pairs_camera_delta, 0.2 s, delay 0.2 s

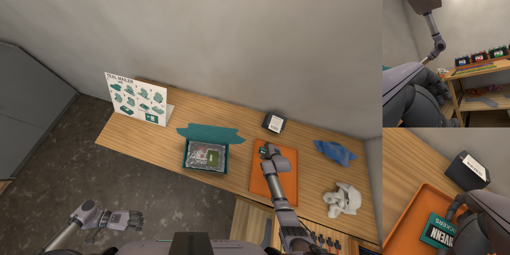R 505 168 883, 1 35 94, 44 -84 31, 28, tips 15 17 108, 24 76 109, 5 44 64, -12 42 57, -28 39 52. L -273 499 639, 56 60 58, -83 35 44, 30, tips 15 -24 124, 23 -70 125, 5 -69 125, -13 -69 122, -33 -71 109. Base. Head 0 69. Camera 1685, 0 -36 -93

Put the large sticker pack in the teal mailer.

R: position x=+0 y=-3 z=-8 rotation rx=+0.0 ry=+0.1 rz=+0.0 grip=-16 thumb thumb_x=+1 thumb_y=+6 thumb_z=+0 index index_x=+0 index_y=-4 index_z=+0 middle middle_x=+0 middle_y=+0 middle_z=+0 ring ring_x=+0 ring_y=+0 ring_z=+0 little little_x=+0 little_y=+0 little_z=+0 | L: position x=+0 y=+0 z=+0 thumb thumb_x=+0 thumb_y=+0 thumb_z=+0 index index_x=+0 index_y=+0 index_z=+0 middle middle_x=+0 middle_y=+0 middle_z=+0 ring ring_x=+0 ring_y=+0 ring_z=+0 little little_x=+0 little_y=+0 little_z=+0 | base forward=+0 left=+0 turn_left=+0.0 | head pan=-0.1 tilt=+0.0
